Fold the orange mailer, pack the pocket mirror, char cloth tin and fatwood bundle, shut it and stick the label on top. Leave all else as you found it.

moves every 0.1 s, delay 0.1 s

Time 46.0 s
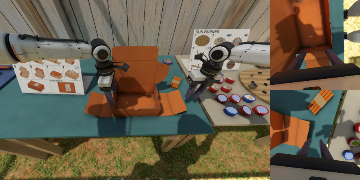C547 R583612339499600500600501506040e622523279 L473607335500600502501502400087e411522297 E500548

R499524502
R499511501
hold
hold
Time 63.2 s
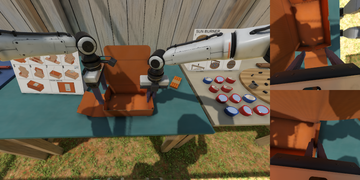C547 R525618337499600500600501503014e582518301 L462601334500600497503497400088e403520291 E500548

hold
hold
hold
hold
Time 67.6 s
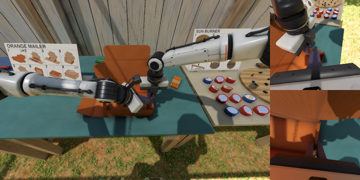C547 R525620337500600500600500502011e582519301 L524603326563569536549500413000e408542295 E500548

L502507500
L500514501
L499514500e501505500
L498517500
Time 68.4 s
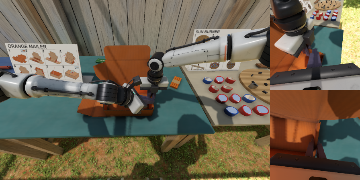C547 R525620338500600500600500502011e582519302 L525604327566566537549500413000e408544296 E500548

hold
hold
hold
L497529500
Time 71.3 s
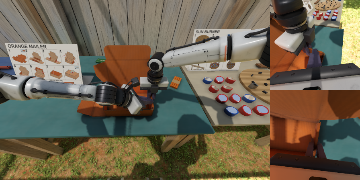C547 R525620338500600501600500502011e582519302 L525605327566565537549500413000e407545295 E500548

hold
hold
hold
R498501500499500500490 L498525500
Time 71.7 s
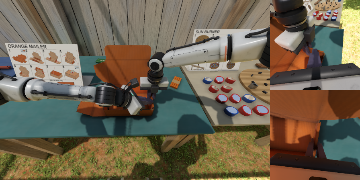C547 R525620338500600501600500502012e582519302 L525605327567564537548500413000e407546295 E500548

L498520500
L499514500
R499501500500500499500 L500510499
L501509499
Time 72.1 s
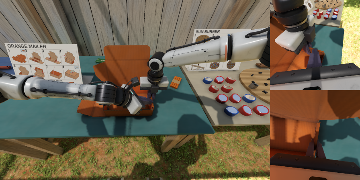C547 R525620338500600500600500502009e582519302 L524605327565567536549500413000e407544295 E500548

hold
hold
hold
hold
R498503500 L502514500
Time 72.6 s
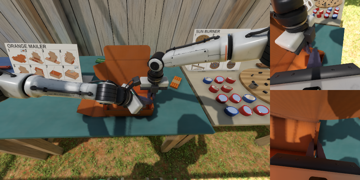C547 R525620337500600500600500502009e582519301 L524605327564568536549500413000e408543295 E500548

R498504500 L502518500
R498506500 L501523500
R498507500 L501526500
L500527500
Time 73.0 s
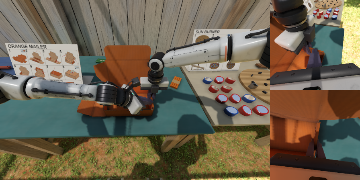C547 R525620338499600500600501503009e583520302 L524606328565566537549500413000e408545296 E500548

hold
hold
hold
hold
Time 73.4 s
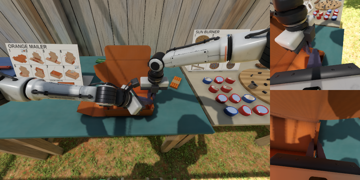C547 R526620338499600500600501503009e583520302 L524606328566565537549500413000e407546295 E500548

hold
R497507500500500499506
hold
hold
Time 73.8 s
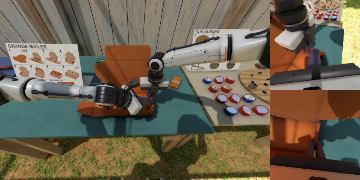C547 R525620338500600500600500503009e583520302 L524606328566565537549500413000e407546295 E500548

hold
R497506500500501500506
hold
hold
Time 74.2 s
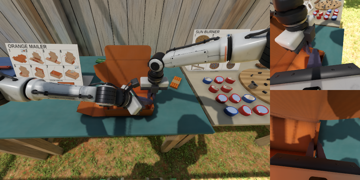C547 R525620338499600500600501502009e583520302 L524606328566565537549500413000e407546295 E500548

R497506500500500499500
hold
hold
hold
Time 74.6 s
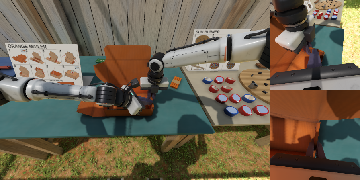C547 R526621338500600501600500502010e582520302 L524606328566565537549500413000e407546295 E500548

R497505500499500500490 L498512500497499505539
L496498499
R498505500 L493483499498500504500e498475502
L490469499
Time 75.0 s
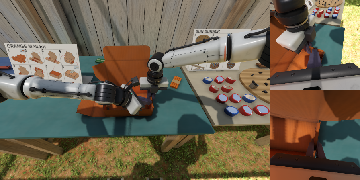C547 R525620337500600500600500503009e582519301 L523605326563568536550500413000e407544294 E500548

L479468497499500501500
L470473495498499501500
L461483498496495502500
L454493503494491504500
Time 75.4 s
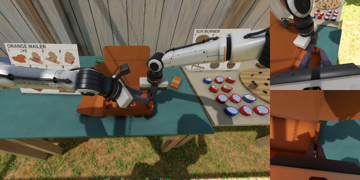C547 R525621337500600500600500502009e582519302 L512592324562570535551499414039e399533290 E500548

L446503507490487506500e473485476
L438511509487483508500
L434514510486481508500
L432515509486480508500
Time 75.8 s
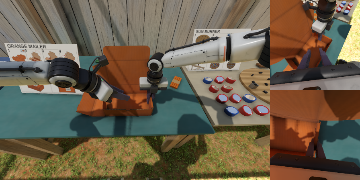C547 R524621337500600500600500502009e582520302 L491593327550579536566493425039e387527280 E500548

L432515509486480509500e485497480
L432515509485480509500e488496483
L433514509485480509500e490498486
L432514508486481509500e493500489
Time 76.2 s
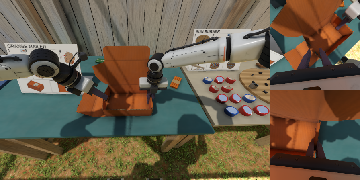C547 R524621337500600500600500502009e582520302 L459599331528592528588488453039e379527270 E500548

L433514507486481509500e495499492
L433513507486480509500
L435512507486481509500
L438512506487482508500
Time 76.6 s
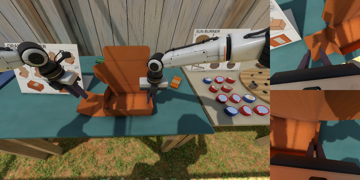C547 R524621337500600501600500502009e582519302 L430604333510599513598492482039e377526266 E500548

L451509505490485507500
L466507503493490505500
L483504502496495503500
L494502502
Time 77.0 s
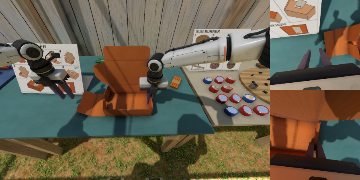C547 R524621337500600501600500502009e582519302 L411607335501600500600499502039e378528268 E500548

hold
hold
L500512500500500501531e501501502
L500523500e501503502
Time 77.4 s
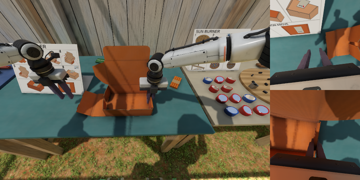C547 R524621338500600501600500502009e582519302 L410608335500600500600500503039e378528268 E500548

L500528501e501507502
L502527501500500499500e502509504
L509520501500500498500e503506505
L517510501501500495500
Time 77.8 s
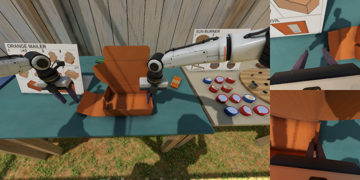C547 R525621337500600501600500502009e582519302 L411619335501600499600499503070e379530270 E500548

L525500501501500489500
L530494501500500484500
L535492501500500480500
L535491501500500480500
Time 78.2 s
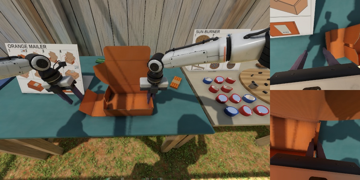C547 R525621338500600501600500503009e582520302 L422619335519598500598481503070e379532270 E500548

L534488502501500480500
L534488501501500481500
L532490501500500483500e499503499
L527492501500500487500e501503501
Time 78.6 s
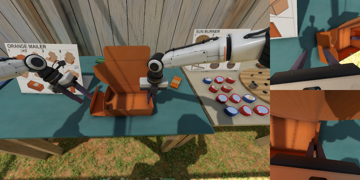C547 R525621338500600501600500503009e582519302 L437614335546589501589454502070e377536267 E500548

L516495501500500493500
R499505499499500500500 L506500500500500497500
hold
hold
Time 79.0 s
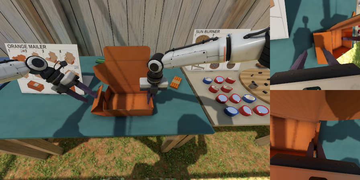C547 R525621338500600501600500503009e582520302 L442612336555584502584445502070e377537268 E500548

L512501500500500493485
L525500501500500486500
L529497501500500487500
L530492502500499492500
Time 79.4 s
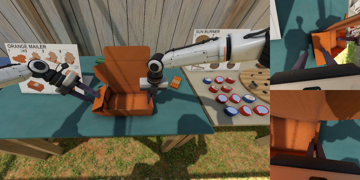C547 R525621338500600501600500503009e582519302 L449612336565576502576435502055e378540268 E500548

L529489501
L526488501500500502500
L524490501500500505500e508488513
L524494502500500506500e510487515
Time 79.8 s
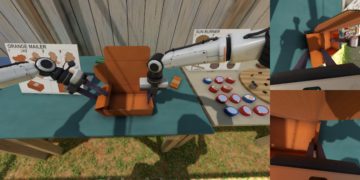C547 R525621338500600501600500503009e582519302 L461606336567574502574433502055e379540270 E500548

L520498501500500507500
L516500501500500507500
L509501501
hold
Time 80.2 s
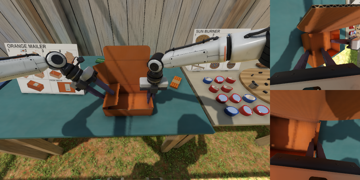C547 R525621338500600501600500503009e582519302 L468605336559581502581441503056e384534276 E500548

hold
L501502501500500500484
L500503501500500501500
L499505501500500502500
L498506500499500503500
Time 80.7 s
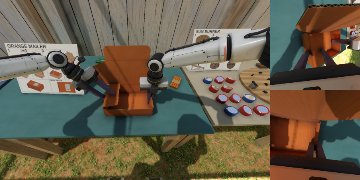C547 R525621338500600501600500502009e582519302 L468605336558582502582442503055e384534277 E500548

L503505500499501507500
L504508500500501513500
L504510501500500516500
L504512501499500517497
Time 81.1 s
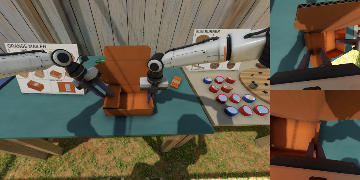C547 R525621338500600501600500503009e582519302 L467607337546589502589454502040e388531281 E500548

L504514500499500518509e528485522
L504515500500500517500e530486521
L503518500500500516500
R498504498 L504523500499500515500
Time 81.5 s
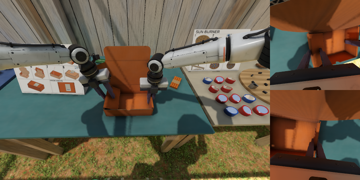C547 R525621338500600501600500502009e582520302 L468610337521598502598479503040e399524290 E500548

L503529500498500513500
L501533499498500511500
R500502502499500500500 L500502503499500500500
L500502503499500498500
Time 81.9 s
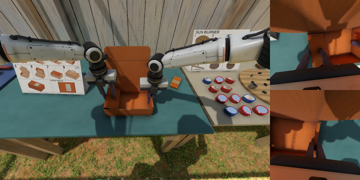C547 R525621339500600501600500502009e582520303 L468610338505600501600495503042e408521295 E500548

L502502503501500500500
R500502499
R499502499 L501501500
R498502500
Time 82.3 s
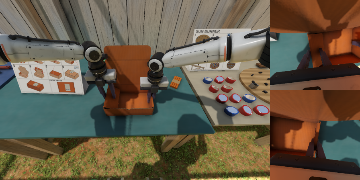C547 R526621338500600501600500503009e582519302 L468610337506600501600494503040e406521294 E500548

L500499500500500495500
L500497499500500488500
L499495500500500482500
L499494500500500481500
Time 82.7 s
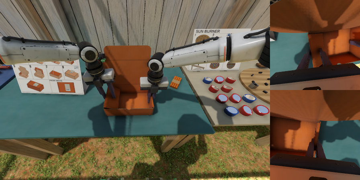C547 R525621338500600501600500503009e582519301 L468609337514599501599485503040e402522291 E500548

L501495500500500483500e477512484
L505497500500500487500
R499502499 L507501500499500496500
R499502499 L507505500499500505500
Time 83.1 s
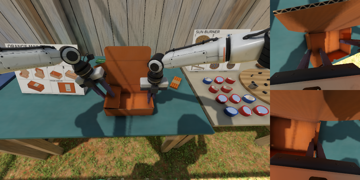C547 R526622338500600501600500503009e582520302 L468608337538592501592462503041e391529284 E500548

L506507500500500511500
L505510500500500513500
L505512500499500512500
L505513500499500511500
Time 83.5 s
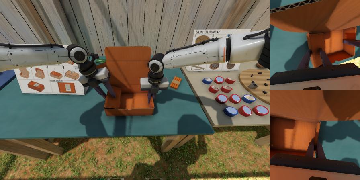C547 R526622339501600501600499502009e582520302 L469610337525597501597475503040e397526289 E500548

L504514500500501510500
L503517500499501511500e525495513
L503518499499500509500e521499511
L503519499e514504508
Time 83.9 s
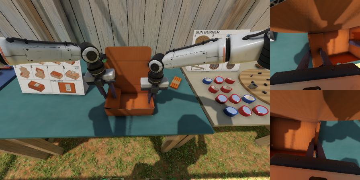C547 R526622339501600501600499502009e582520302 L469610338510599501599490503042e406522294 E500548

hold
hold
L501513499499500497500
L499507499499500492500
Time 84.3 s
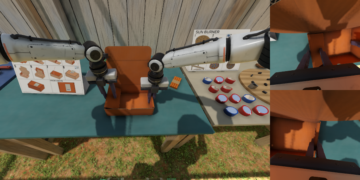C547 R526621339501600501600499502009e582520302 L469610338507600501600493503041e407521295 E500548

L497500499500500491500
R496502500 L496494499500500491500
L496494499
L498497500500500498500
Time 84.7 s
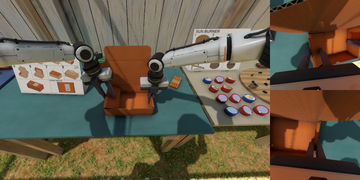C547 R525621338500600501600500503009e582520301 L468608337520598500598480503040e399523290 E500548

hold
hold
L500501501500500501500
L500504501500500503500
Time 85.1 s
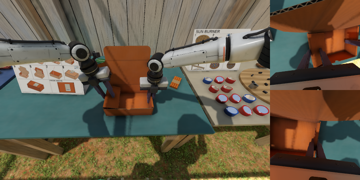C547 R525621338500600501600500502009e581520302 L468608337522598501598478503040e398523289 E500548

R500502499 L500506501500500504500
L500507501500500505500
L500508501500500505500
L500508501500500505500
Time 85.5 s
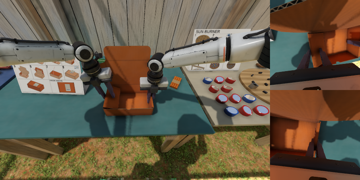C547 R525621338500600501600500502009e582520302 L468609337516599500599484503039e401523290 E500548

L500508500500500504500
L500508500500499504500
L500508500500499504500
L500508500500500503500
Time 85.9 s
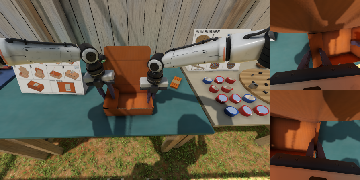C547 R525621338500600501600500502009e582520302 L468611337510600501599490503039e404522293 E500548

L500508500499500503500
L500508500499500503500
L500508500500500502500
L500507500500500502500
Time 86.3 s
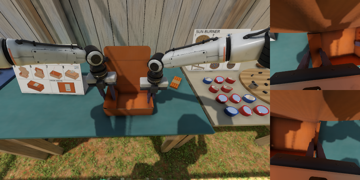C547 R525621338500600501600500502009e582520302 L468614337505600500600495503039e407523295 E500548

L500507500500500503500
L500507500
L500507500500500502500e507498503
L500508500e507498503
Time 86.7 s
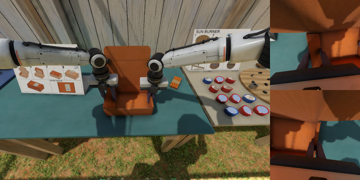C547 R525621338500600501600500502009e582520302 L467617337501600500600499503039e409523296 E500548

L500505500500500501500e504500502
Le501502501
L500501500
hold
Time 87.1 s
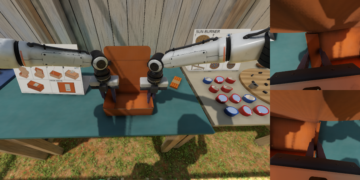C547 R525621338500600501600500502009e582520302 L468619337500600500600500503039e411523296 E500548

hold
L495502500
L488502500
L487502500
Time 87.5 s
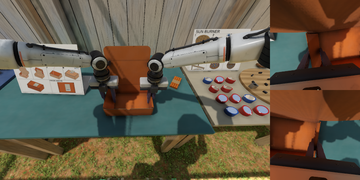C547 R525621338500600501600500502009e582520302 L467619337500600500600500503040e410523296 E500548

L492501501500500501500
L495501501
hold
hold
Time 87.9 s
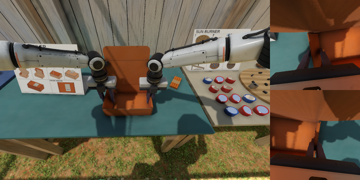C547 R524621338500600501600500502009e581520302 L465619337501600500600499502040e408524295 E500548

hold
hold
hold
hold
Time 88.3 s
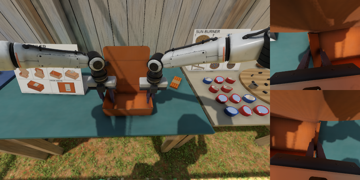C547 R524621338500600501600500503009e581520302 L465619337501600500600499502040e408524295 E500548

R500500500500500500500
hold
hold
hold
